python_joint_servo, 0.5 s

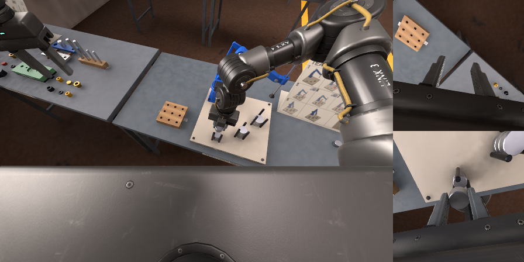R joints 95 13 -111 122 -70 -7 36, 393 -106 121, 0 0 -100, -32 -95 0, 34. L joints 151 49 -133 118 -80 35 -24, 420 389 402, 0 0 -100, -15 99 0, 48. Torso joints 809. Base. Head 0 64. Camera 112 0 657, 43 0 -90, 0 -100 0
right.servo_j([1.656, 0.232, -1.946, 2.137, -1.224, -0.116, 0.622])
right.gripper.move(0.034)
left.servo_j([2.628, 0.858, -2.323, 2.058, -1.401, 0.611, -0.422])
left.gripper.move(0.048)
torso.move(0.809)
base.move(0.000, 0.000, 0.000)
head.move(0.000, 1.121)

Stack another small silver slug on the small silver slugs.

right.servo_j([1.614, 0.226, -1.987, 2.110, -1.196, -0.168, 0.597])
right.gripper.move(0.024)
left.servo_j([2.620, 0.861, -2.324, 2.063, -1.395, 0.601, -0.417])
torso.move(0.813)
head.move(0.001, 1.119)
